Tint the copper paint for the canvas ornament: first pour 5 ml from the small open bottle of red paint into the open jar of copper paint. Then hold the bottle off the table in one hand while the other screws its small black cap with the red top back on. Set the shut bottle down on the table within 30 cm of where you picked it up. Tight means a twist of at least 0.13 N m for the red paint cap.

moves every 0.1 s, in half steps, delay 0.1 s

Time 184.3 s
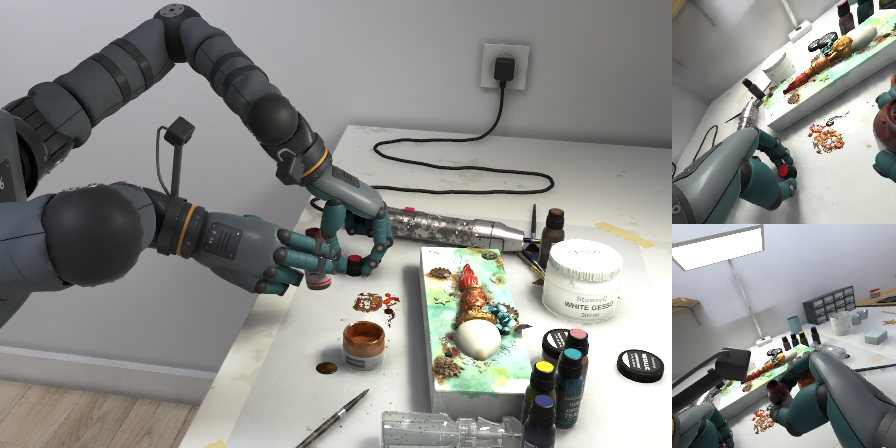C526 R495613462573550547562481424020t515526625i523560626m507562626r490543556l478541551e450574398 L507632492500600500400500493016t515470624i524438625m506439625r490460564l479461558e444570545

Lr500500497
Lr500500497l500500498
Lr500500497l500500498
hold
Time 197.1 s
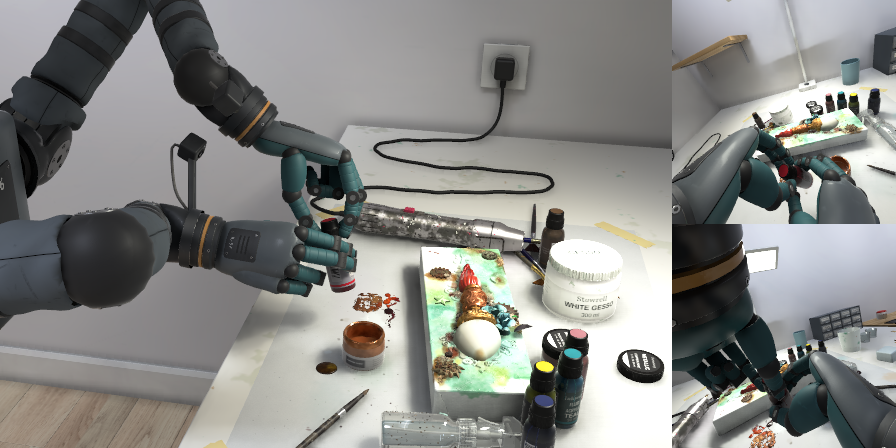C526 R501614461579547541559465427020t516526625i523560625m507562626r490543556l478541551e452580399 L499606465521594474403516479015t514471624i525440625m507441625r490460558l479460553e437545530

L498498499505516496500e513530527
L498498499507536490500t503486496r499499499l500499499
L498500499513556484500
L496498498516572479500
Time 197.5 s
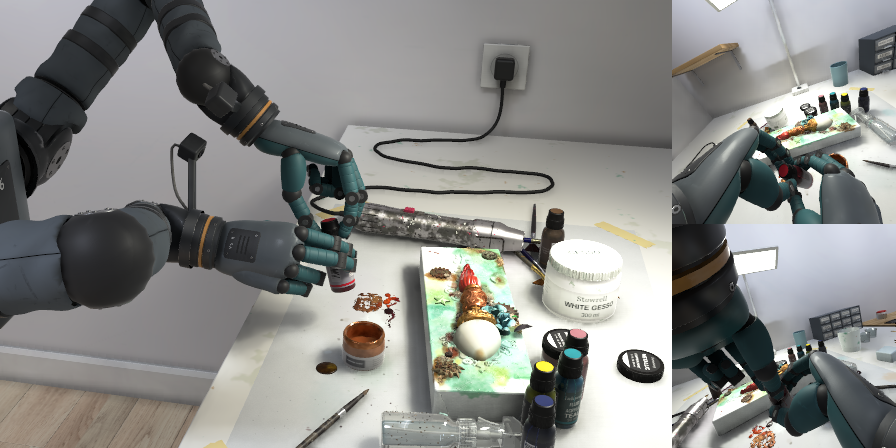C526 R501614461579547541559465427020t516525625i523560625m507561626r490543556l478541551e452580399 L499606465520594474402519493015t516471624i525440626m506442625r490459557l478459552e438550536

L496498498516570479500t500486496i498509497r500498499
L498500499514562482500e494536533
L497500496513558484500
L496500498512554486500
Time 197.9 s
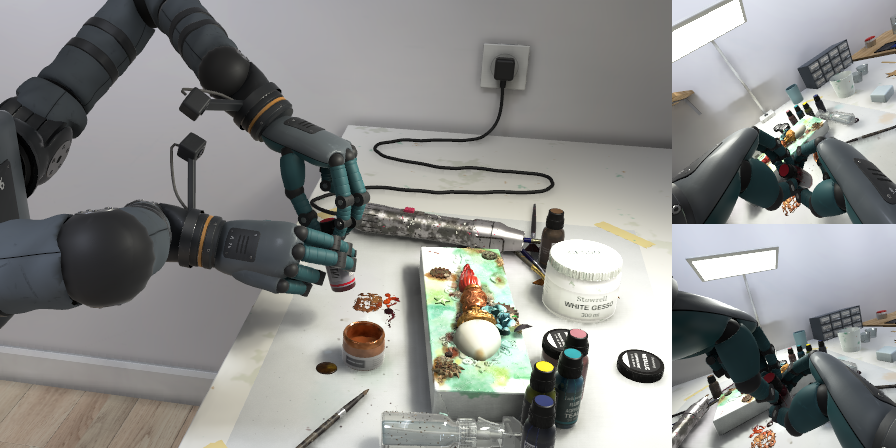C526 R501614462579547541559465427020t516525625i523560625m507561626r490543556l478541551e452580399 L499606465521594474415531543014t516470624i524440626m506442624r490457556l478458551e435558545

L498500499512550486500
L498500499513548484500t500485496
L498500499513552484500t500486496
L497500501513556484500
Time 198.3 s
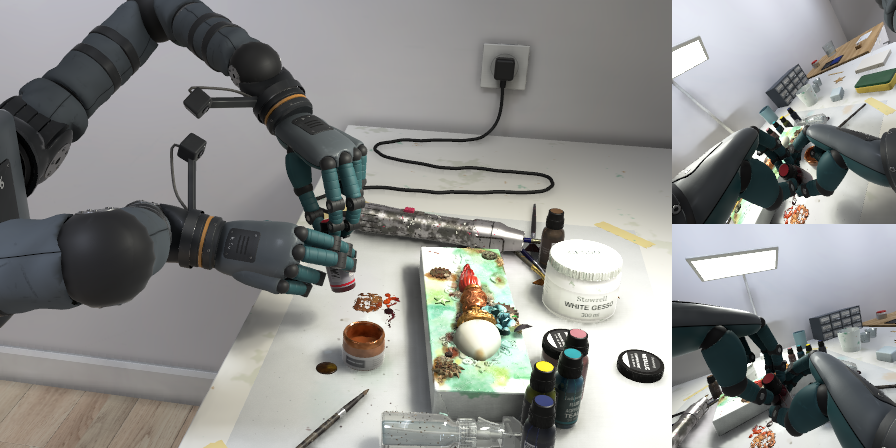C526 R501614462579547541559465427020t516525625i523560625m507561626r490543556l478541551e452580399 L499606464521594474441533574014t516470624i525440626m506442624r490457556l478458551e436564548

L496500500514560482500t500485496i498510497
L495500497515570481500t500483495i497511496m499506498
L495500497517580477500t500481494i497513495m499507497
L496500498518582475500m500508497
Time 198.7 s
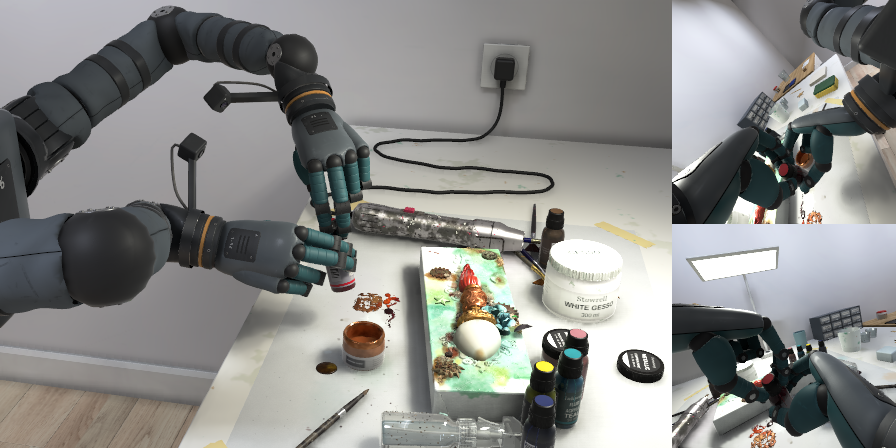C526 R501614462579547541559464427020t516525625i523560625m507561625r490543556l478541551e452580399 L499606465521594474485529595014t516469624i524439626m506441625r490457556l478458551e443571547

L496500498517580477500t501485495i498512496m500506497
L496500498514566482500t501488497i498510497m500505498
L496500498512546486500
L496498500506524492500
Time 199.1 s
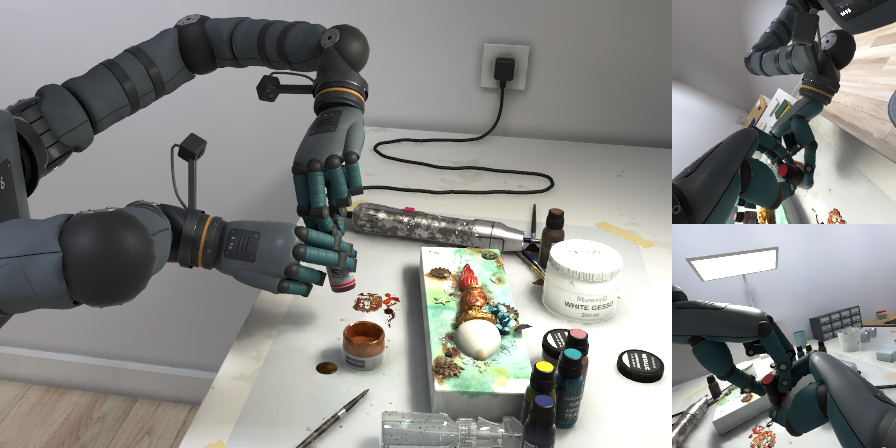C526 R501614461579547540558464427020t516525625i523560625m507561625r490543556l478541551e452580399 L499606464521594473543516589014t515470624i524439626m506441625r490457556l478458551e452572538

L497498501
hold
hold
hold
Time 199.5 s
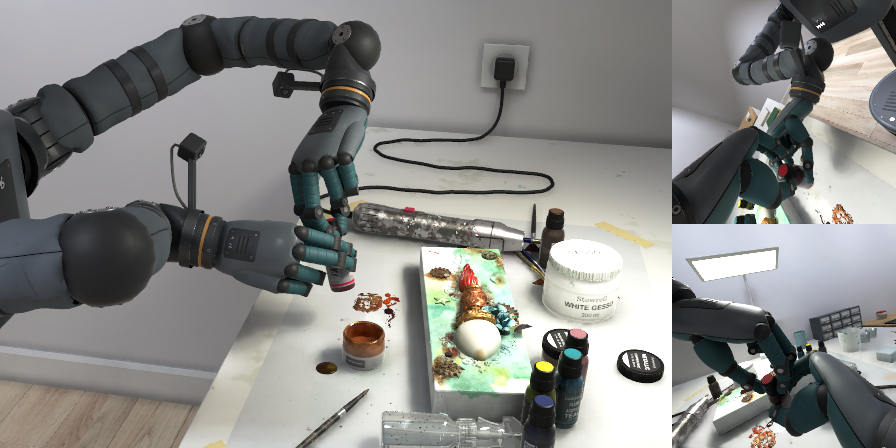C526 R501614462579546541559464427020t516525625i523560625m507561625r490543556l478541551e452580399 L499606464521594473553512584014t515470624i524440626m506441625r490457556l478458551e454571535

Lt500493498i499505498m500503499
Lt500499500i500501500m500501500
Lt500501500i500499500m500499500
Lt500502500i500499500m500498500
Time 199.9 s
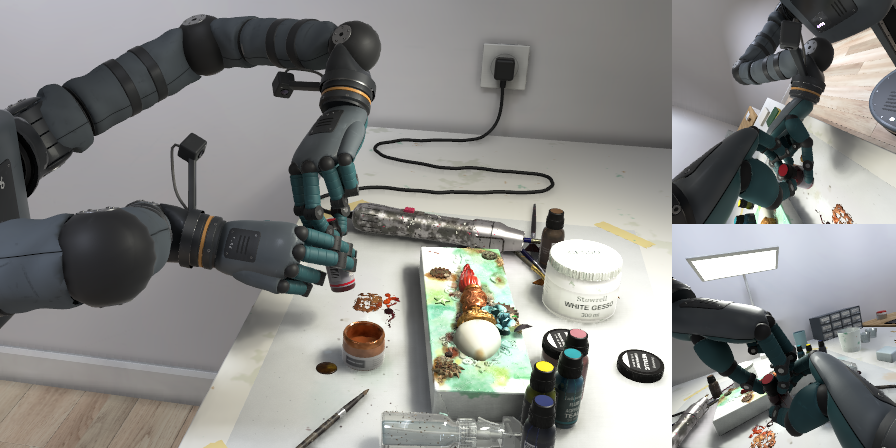C526 R501614462579547541559464427020t516525625i523560625m507561625r490543556l478541551e452580399 L499606464521594474552512584016t515471624i524439626m506441625r490457556l478458551e454571535

Lt500502500i500498500m500498500
Lt500503500i500498500m500498500
Lt500506500i500492499m500491499r500501502l500501501
Lt500504500i499492499m500489499r500502506l500501503
